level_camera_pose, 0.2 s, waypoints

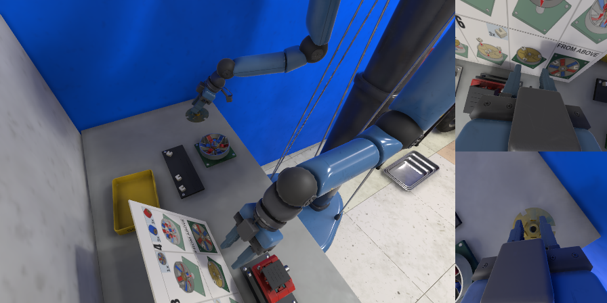R -133 636 802, -60 80 -1, -2 0 100, 34. L 19 555 168, -53 79 -32, -51 1 86, 40. Base. Camera 681, 1 76 65, 100 -1 0
R467659450440580499498500600034 L505639292447579468449501586040 B500500500

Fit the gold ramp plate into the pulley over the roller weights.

R467662450
